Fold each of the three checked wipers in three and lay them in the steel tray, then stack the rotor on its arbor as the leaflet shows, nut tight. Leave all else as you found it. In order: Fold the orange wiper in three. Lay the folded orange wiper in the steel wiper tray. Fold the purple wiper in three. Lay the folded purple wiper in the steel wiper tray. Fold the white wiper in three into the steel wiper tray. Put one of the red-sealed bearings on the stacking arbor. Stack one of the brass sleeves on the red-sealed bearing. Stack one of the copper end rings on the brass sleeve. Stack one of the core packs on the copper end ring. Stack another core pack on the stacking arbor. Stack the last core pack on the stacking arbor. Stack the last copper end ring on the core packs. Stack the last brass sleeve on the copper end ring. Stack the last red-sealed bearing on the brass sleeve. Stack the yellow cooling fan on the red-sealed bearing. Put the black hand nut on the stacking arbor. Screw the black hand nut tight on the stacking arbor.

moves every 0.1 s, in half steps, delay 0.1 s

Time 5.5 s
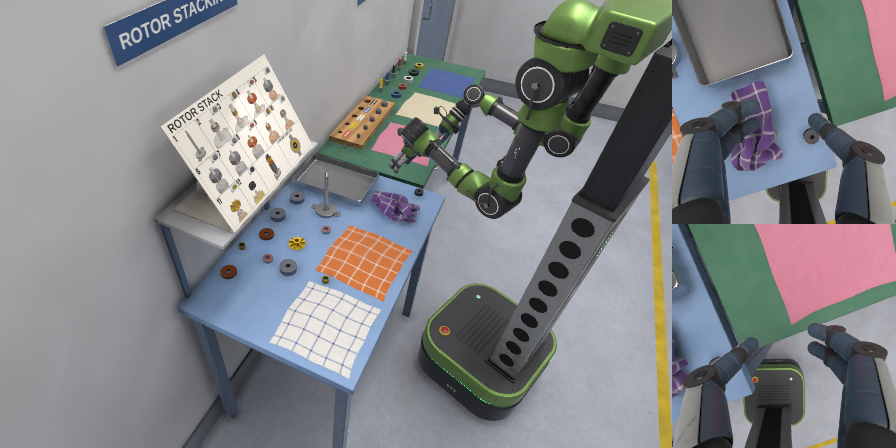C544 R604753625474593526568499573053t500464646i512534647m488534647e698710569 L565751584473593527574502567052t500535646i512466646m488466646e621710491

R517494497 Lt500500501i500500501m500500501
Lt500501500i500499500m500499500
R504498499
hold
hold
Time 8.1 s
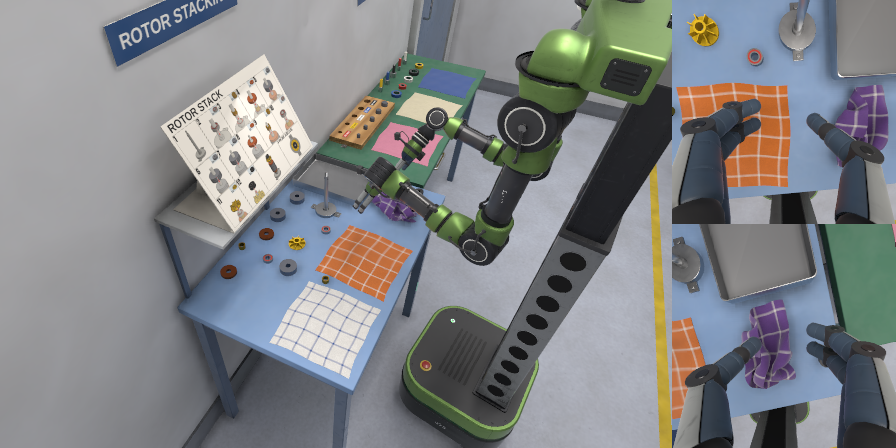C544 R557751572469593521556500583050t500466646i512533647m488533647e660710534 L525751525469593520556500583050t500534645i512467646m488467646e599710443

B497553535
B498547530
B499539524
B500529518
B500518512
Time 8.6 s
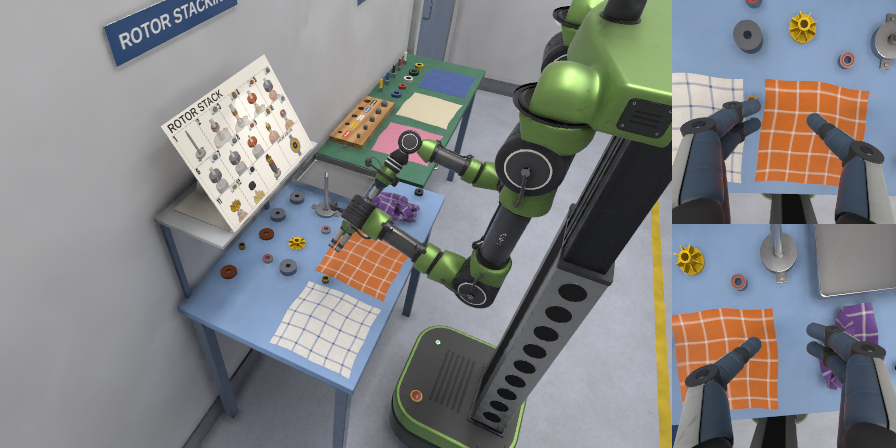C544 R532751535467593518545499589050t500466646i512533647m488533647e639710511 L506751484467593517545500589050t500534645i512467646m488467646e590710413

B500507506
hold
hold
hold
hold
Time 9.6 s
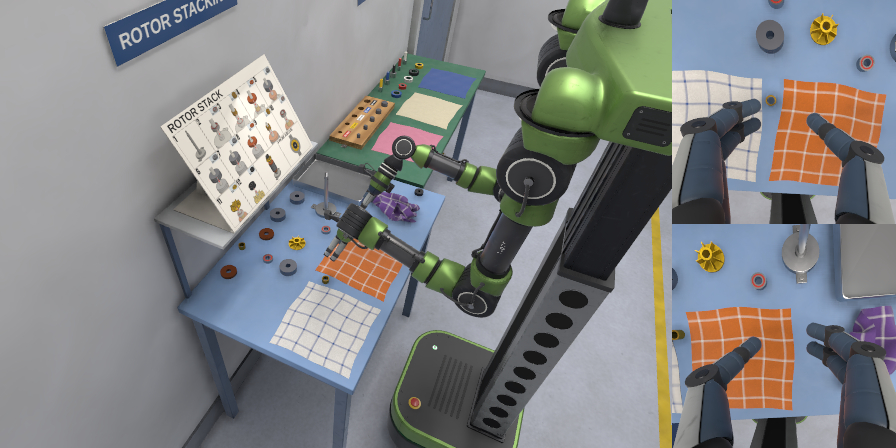C544 R528751529466593517543500590050t500466646i512533647m488533647e636710507 L504751477466593516543500590050t500534645i512467646m488467646e588710408

R498504500498500498500 L499504504498500498500i500501500m500501500
R494510499497500495500t500502500i500499500m500499500 L497510508499500496500i500500501m500500501
R484522499495500491500t500501500 L489522517495500491500t500496500i500502500m500502500
R478534501494500487500 L486534526494500485500t500498500i500502500m500502500
R471544502491500482500t500505499i500496500m500496500 L481544531491500482500t500495499i500504499m500504499
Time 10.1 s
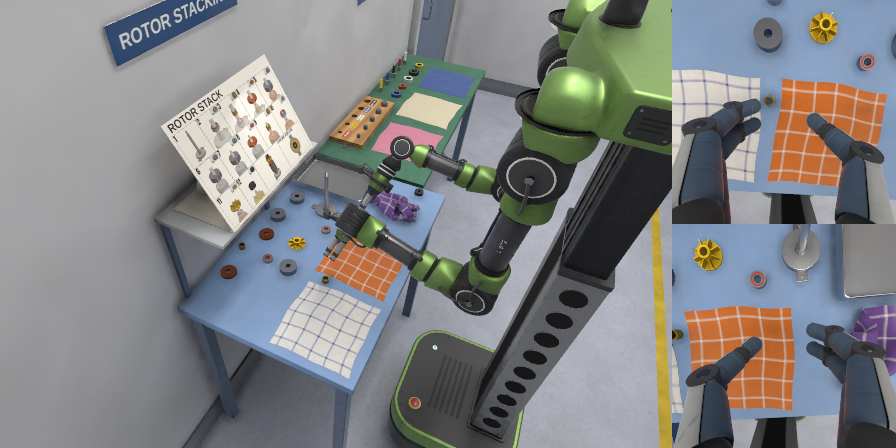C544 R528753529468594515543500590048t500467646i512532647m488532647e634710508 L503753479468594515543500590050t500534645i512467647m488467647e586710409

R471552502489500480500t500501500i500499500m500499500 L481550533489500480500t500499500i500502500m500502500
R471554502489500478500t500505499i500497499m500497499 L481554533489500478500t500496500i500503500m500503500
R474554500489500478500t500501500i500499500m500499500 L481554531489500478500t500499500
R476556500489500478500t500504499i500497499m500497499 L482556527491500478500t500497500i500502500m500502500
R476558500489500478500t500500501i500501500m500501500 L482558525491502480500t500501500
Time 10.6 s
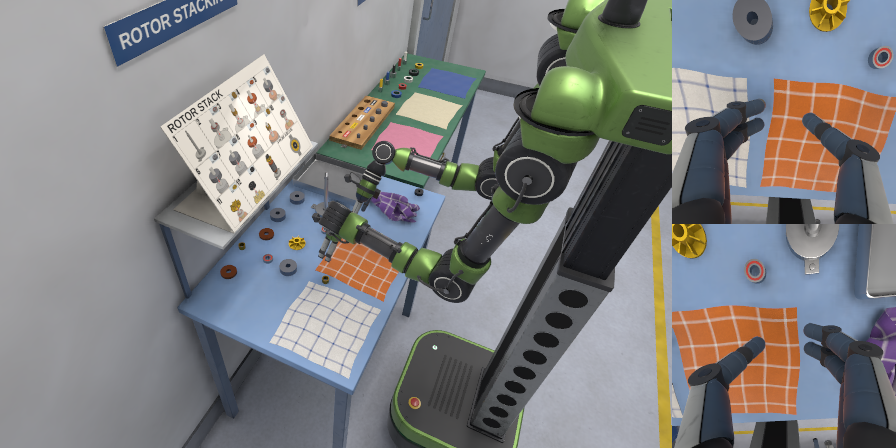C544 R522763530482598509543500590042t500471645i512529646m488529646e621708512 L499763485482598508543500590041t500529645i512471646m488471646e574708417

R478558501491500480500t500499500i500499500m500499500 L484558522491500480500t500501500
R480558501492500485500t500499500 L485560520493500483500
R484558499492500487500 L487558518492500485500
R486556500494500489500 L490556515494500489500
R490544498495500491500 L492544511495500491500
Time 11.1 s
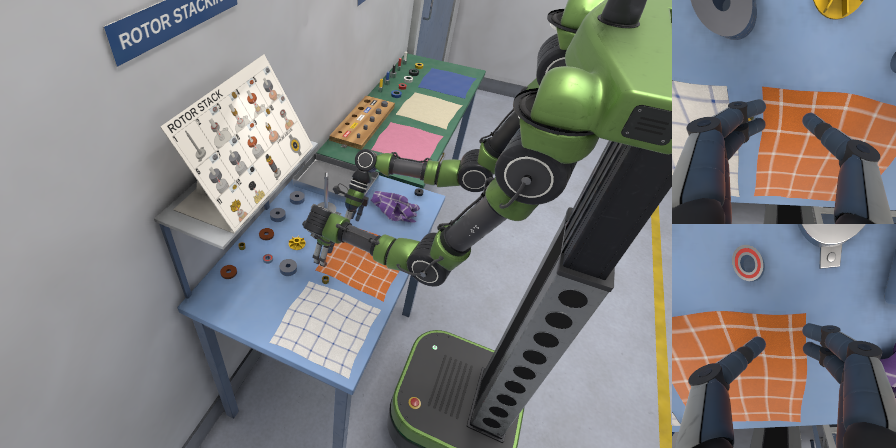C544 R517776530495600502543500590040t500471645i512528646m488528646e608704516 L496776490495600502543500590041t500530645i512472646m488472646e562703426

R494532499497500493500 L497532506
hold
L502508500500500498500
R502502498
hold
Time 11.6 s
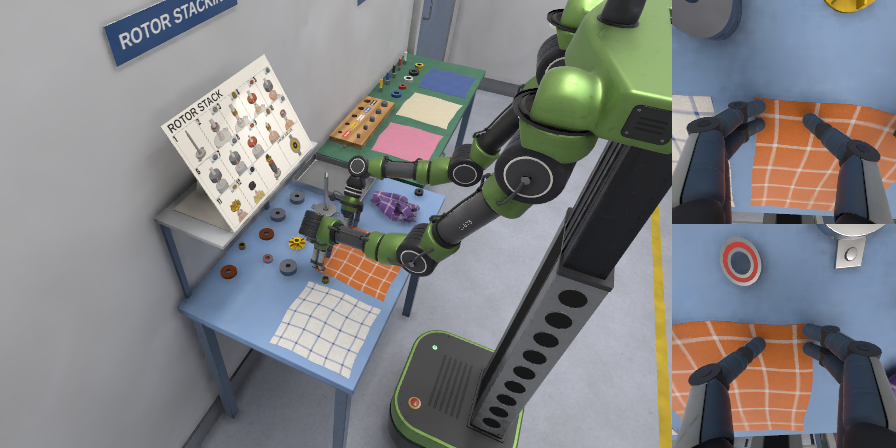C544 R516782530500600500543500590040t500471645i512528646m488528646e602702518 L495782491500600500543500590041t500530645i512472646m488472646e556700430

hold
hold
hold
R502502500 L502500498
R502504500
R502504500 L502502498
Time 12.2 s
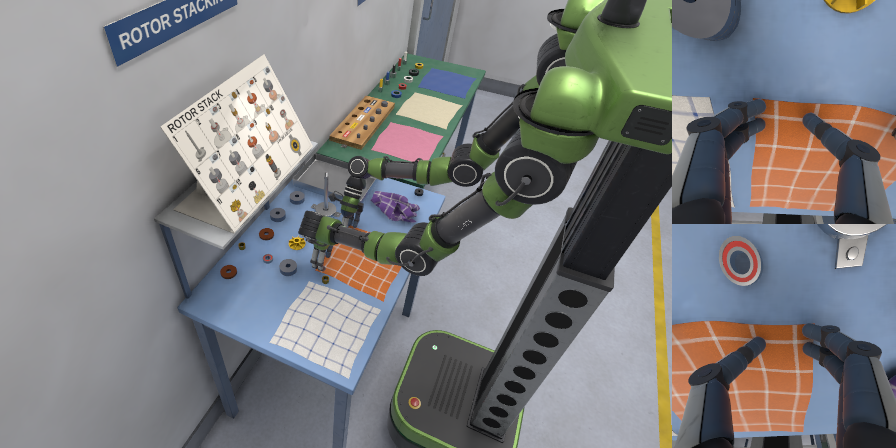C544 R516783530500600500543500590040t500471645i512528646m488528646e602702519 L495783491500600500543500590041t500530645i512472646m488472646e556700430

R502504498
R502504498
R500506498 L502502500
R500506498
R502506498
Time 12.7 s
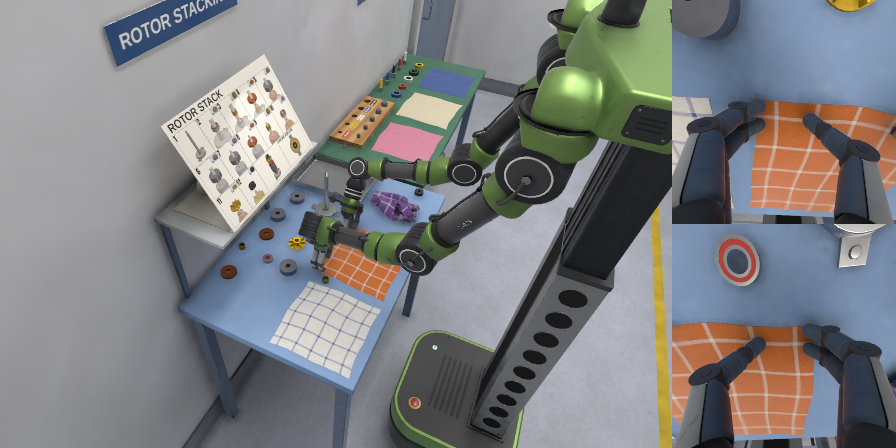C544 R516784530500600500543500590040t500471645i512528646m488528646e602702519 L495783491500600500543500590041t500530645i512472646m488472646e556700430

hold
R502504498 L500500498
Rt500499501i500500501m500500501 L500502500
R502502498
L500502500
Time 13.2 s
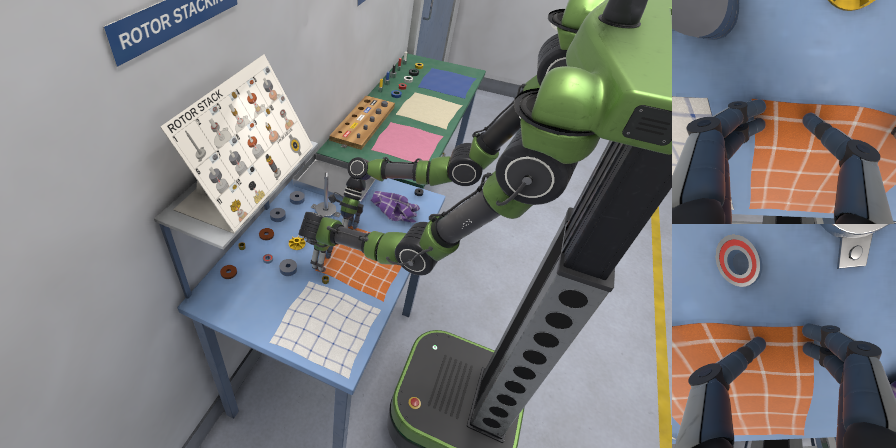C544 R516784530500600500543500590040t500471645i512528646m488528646e601701519 L495784491500600500543500590041t500530645i512472646m488472646e555700430

Rt500503500i500498500m500498500 L502502500t500499500i500501500m500501500
R503504496t500509498i500493499m500493499 Lt500493499i500506499m500506499
R501504496t500516495i500487497m500488497 L504502503t500484495i500512497m500512497
R501502494t500520493i500484496m500484496 L506502503t500475491i500519494m500519494
R499500494t500518494i500485496m500485496 L505500505t500477491i500518494m500518494
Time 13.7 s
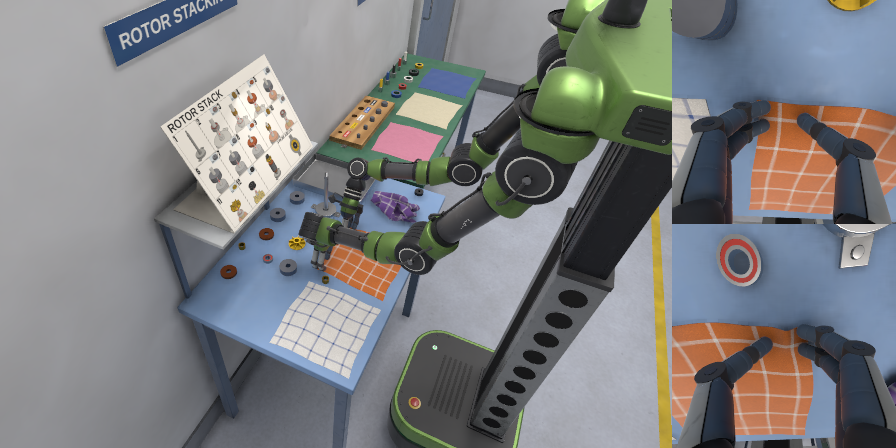C544 R516784529500600500543500590020t500482643i512520645m488520645e601701519 L495784492500600500543500590022t500519642i512480645m488480645e555699430

R499500494t500491504i500505502m500505502 L505500505t500487496i500512497m500512497
R499500494t500488506i500508504m500507504 L506500503t500514508i500490505m500490505
R499502494t500488505 L506502503t500516508i500488506m500488506
R501506494t500499501i500501501m500501501 L503502505t500513507i500491505m500491505
R501506494t500505499i500497499m500497499 L503502505t500506502i500496502
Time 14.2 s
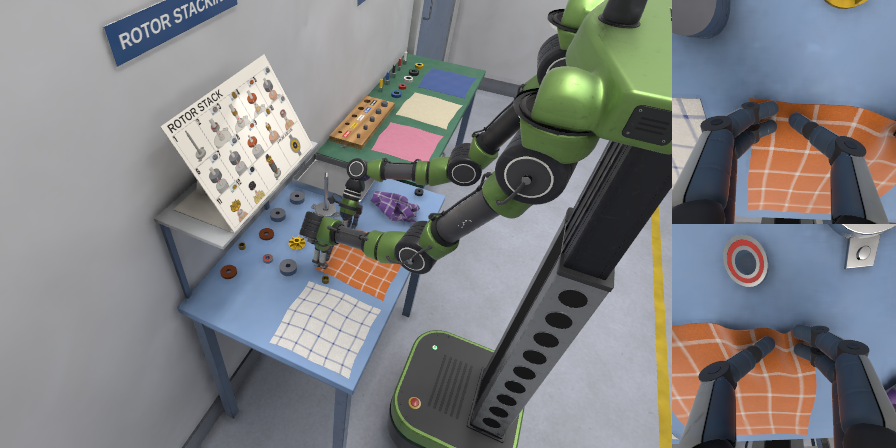C544 R515784528500600500543500590020t500481645i512518646m488518646e601701518 L495784493500600500543500590014t500515644i512485645m488484645e555699431

R501506494t500512496i500491497m500492497 L503504505t500501501i500499501m500499501
R501504494t500517493i500487496m500487496 Lt500493498i500505499m500505499
R501504494t500519490i500484494m500485494 L503504505t500486494i500511496m500511496
R499502494t500513494i500488496m500488496 L506504503t500480491i500516494m500516494
Rt500511495i500489496m500490497 L506500503t500482491i500515494m500515494
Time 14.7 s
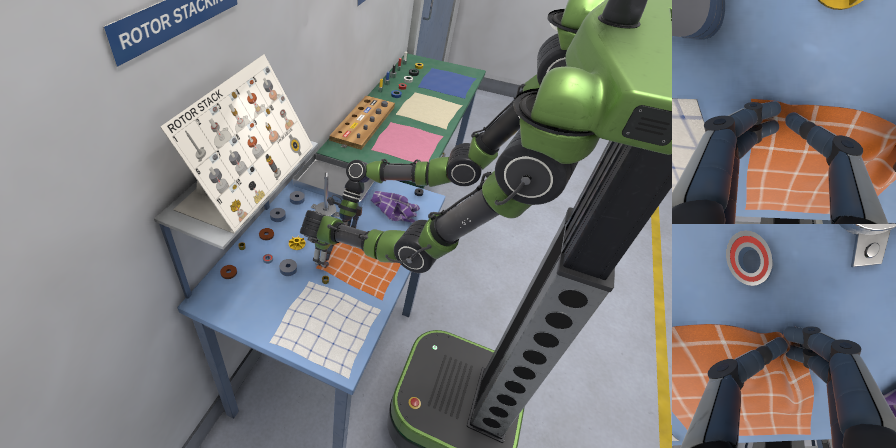C544 R515785527500600500543500590000t500495639i512508643m488508642e600701518 L496785494500600500543500590000t500507641i512491643m488490644e555699431

R501500494i500490497 L506498503t500489495
R501502494t500513494i500488496m500489496 L505498505t500491496i500509497m500510497
R499504492t500514493i500487495m500488495 L503500505m500509497
L503500505t500510507i500494504m500494504
R499504494t500515492i500487494 L503500505t500507507i500497504m500497504
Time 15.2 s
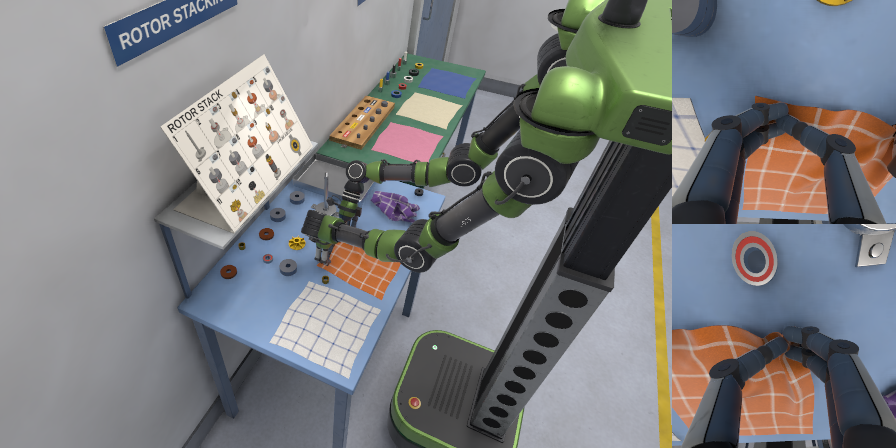C544 R514785526500600500543500590000t500495640i512507644m488507643e600701518 L496785495500600500543500590000t500501639i512496643m488496643e555699432

R501504494 Lm500498503
Lt500500502i500501502m500501502
Lt500498501i500502501m500503501
Lt500498501i500503501m500503501
Lt500497501i500504501m500504501
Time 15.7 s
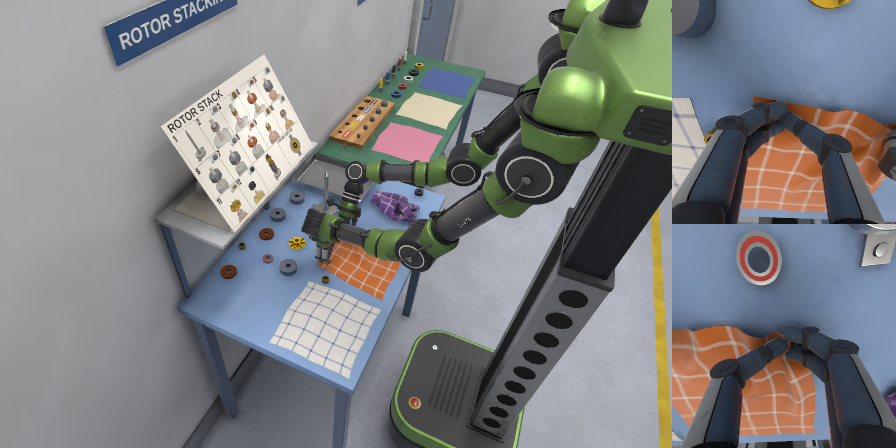C544 R514785526500600500543500590000t500496641i512507644m488507643e600701518 L496784495500600500543500590000t500504645i512495646m488495646e555699432

L502504498i500505500m500505500
L502504498t500494497i500506497m500506497
Lt500483491i500514493m500514493
L502504498t500475484i500521488m500521488
L502502498t500475483m500521488
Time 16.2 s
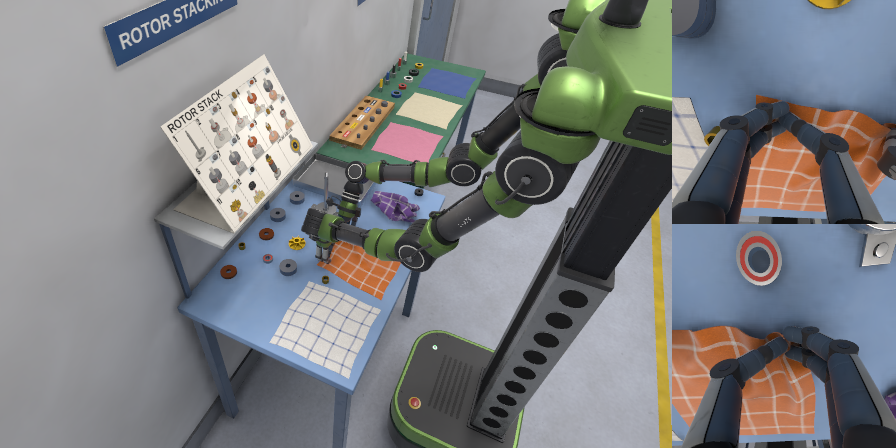C544 R514785526500600500543500590000t500496641i512507644m488507643e600701518 L496784495500600500543500590000t500502645i512497646m488497647e555699432

Lt500476485i500520489
hold
Lt500479487
Lt500479486
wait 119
L502494500t500482488i500515491m500516491
L504490503498500502500t500493495i500507496m500507496
L503488505t500511501i500491500m500491500
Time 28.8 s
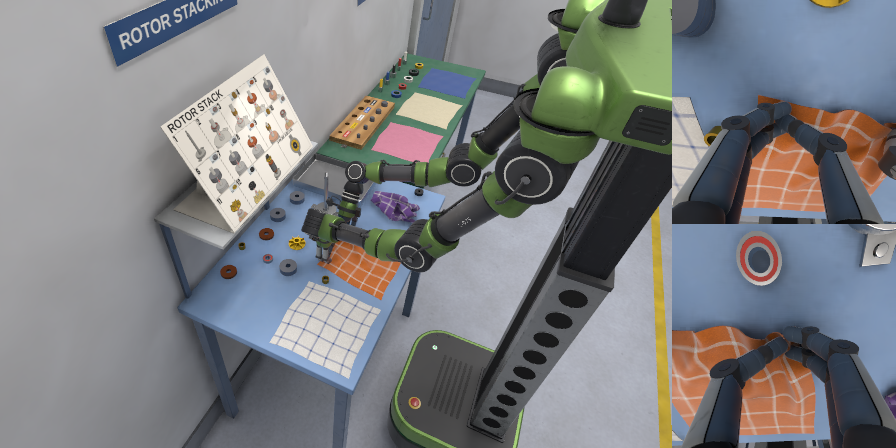C544 R514785526500600500543500590000t500496641i512507644m488507643e600701518 L497784495500600500543500590000t500499643i512499646m488499646e555699432

L503490505t500508502i500495501m500494501
L505492505t500515502i500488501m500487501
L505496505498500500500t500508502i500494501m500494501
L503498505t500512500i500488500m500488500
L503498505t500504500i500496500m500496500
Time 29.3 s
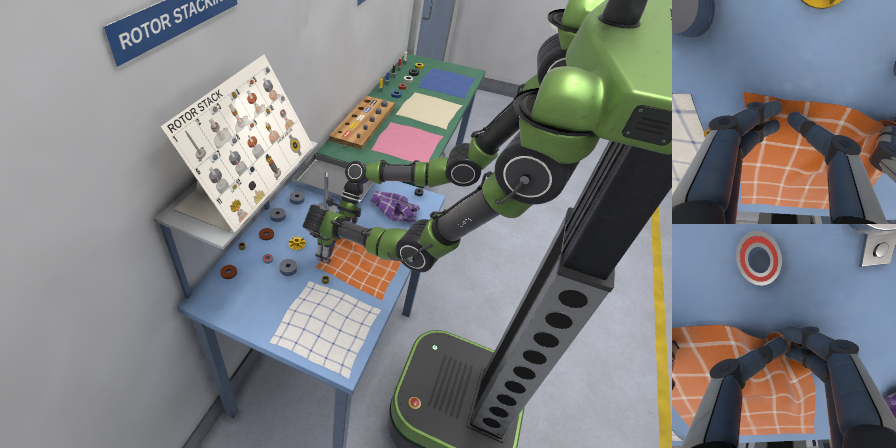C544 R514785526500600500543500590000t500496641i512507644m488507643e600701518 L497783496500600499543501590007t500513645i512489646m488488647e556699432

L503498505500500502500t500510500i500489500m500489500
Lt500504500i500496500m500496500
L504500503498500502500t500511500i500488500m500489500
Lt500504500i500496500m500496500
L502500502t500510500i500489500m500490500
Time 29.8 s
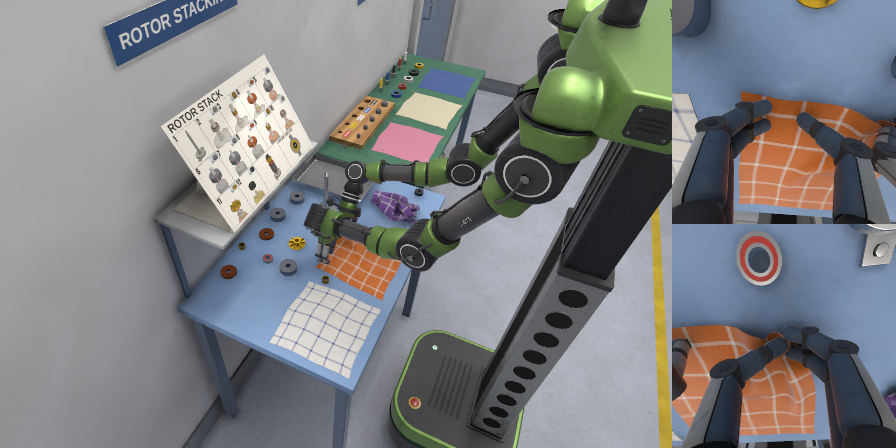C544 R514785526500600500543500590000t500496641i512507644m488507643e600701518 L498783497499600498543503590031t500525645i512477646m488477647e556699433

hold
Lt500506500i500494500m500494500
hold
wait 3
L502502498
L502506498
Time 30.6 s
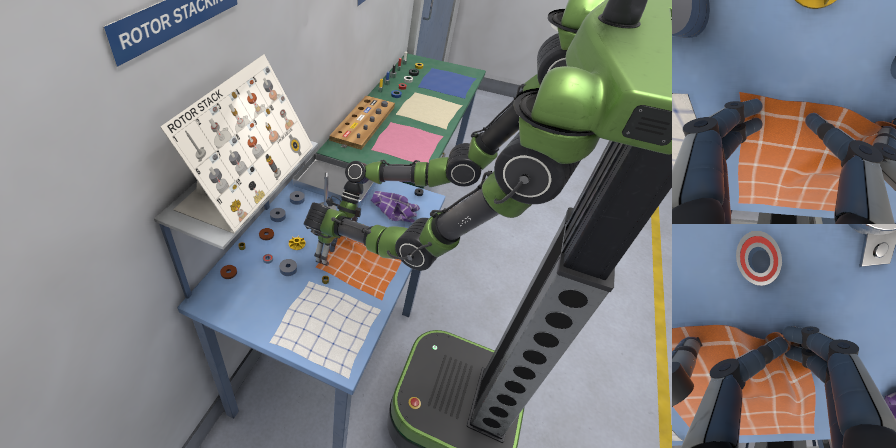C544 R514785526500600500543500590000t500496641i512507644m488507643e600701518 L498783498499600497543503590047t500533645i512468647m488468647e556699433

L502508498
L500508500
L500508500
L500508500
L502508498
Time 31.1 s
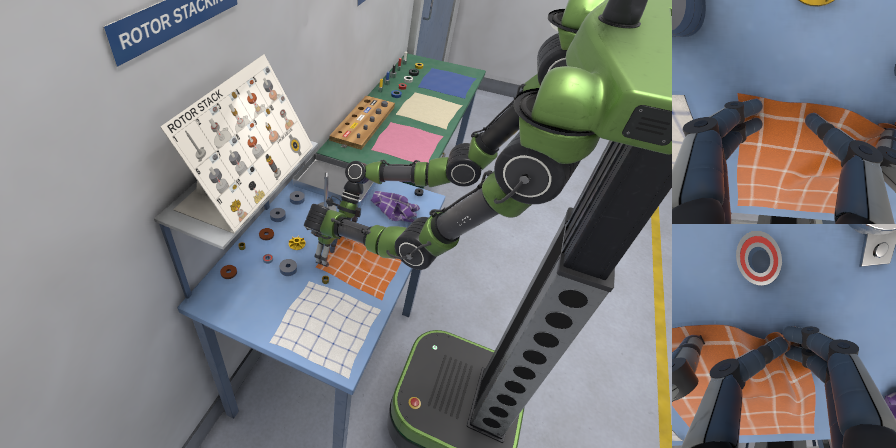C544 R514785526500600500543500590000t500496641i512507644m488507643e600701518 L498784498499600497543503590047t500532645i512468647m488468647e555699434

hold
L500506498t500502501
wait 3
Lt500503501
hold
hold
L502504498t500501501
Lt500496499i500504499m500504499
L502506498t500491498i500507499m500507499
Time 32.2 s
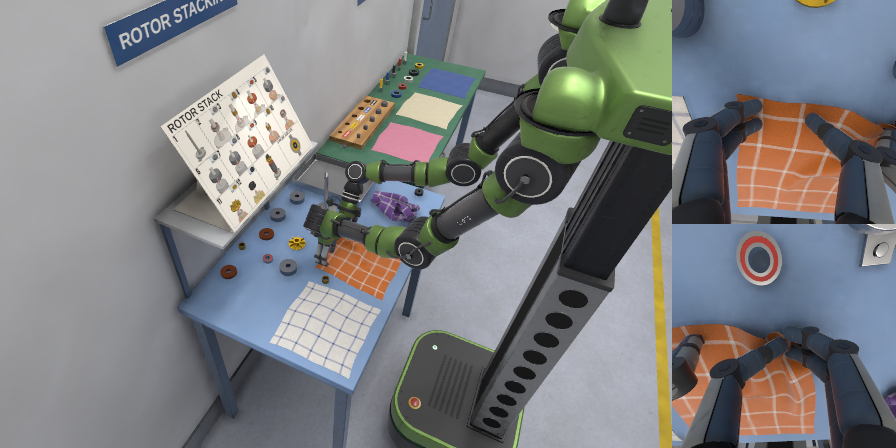C544 R514785526500600500543500590000t500496641i512507644m488507643e600701518 L498784498499600498543502590047t500532645i512468647m488469647e555698434

Lt500489498i500509499m500509499
Lt500500501i500501501m500501501
L503504496t500500501i500501500m500501500
Lt500496500i500504499m500504499
L503506496t500497500i500503499m500503499
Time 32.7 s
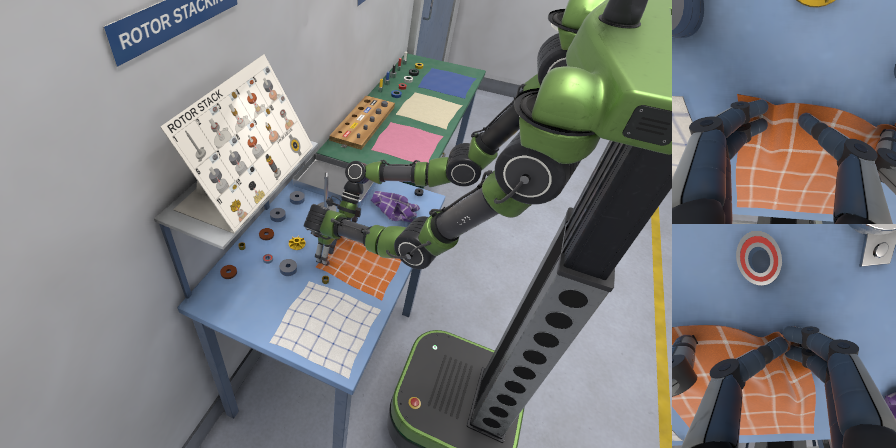C544 R514785526500600500543500590000t500496641i512507644m488507643e600701518 L497784498499600498543503590033t500525644i512475646m488475646e555698434

Lt500499500i500502500m500502500
Lt500501501i500499501m500499501
Lt500503502i500498501m500498501
L503506496t500500501i500501500m500501500
Lt500495499i500504499m500505499
L502508498t500489497i500509498m500509498
Lt500484494i500513496m500513496
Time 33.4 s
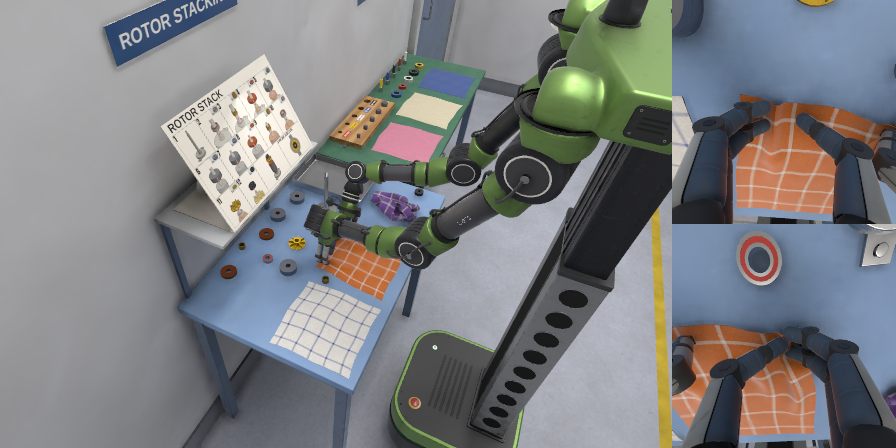C544 R514785526500600500543500590000t500496641i512507644m488507643e600701518 L498784498499600498543502590025t500520644i512479645m488479646e555699434

Lt500482493i500514495m500514495
Lt500487495i500511497m500511497
Lt500494499i500506499m500506499
L500500498t500500502i500502501m500502501
L502504498t500503503i500500502m500499502
L502506498t500504503i500498502m500498502
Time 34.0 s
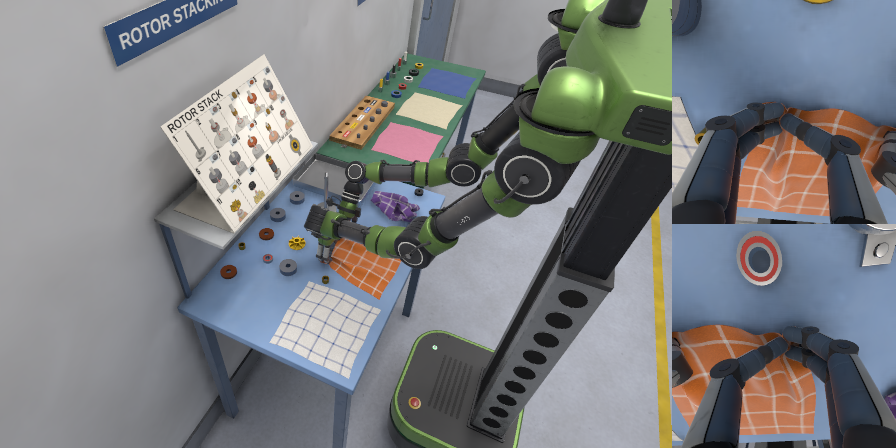C544 R514785526500600500543500590000t500496641i512507644m488507643e600701518 L498785498499600497543503590000t500505640i512492643m488492643e555698434

Lt500505503i500497502m500497502
Lt500505503i500496502m500496502
Lt500506503m500495502
L502506498t500508504i500494503m500494503
Lt500505503i500496502m500497502
Lt500501501i500500501m500500501
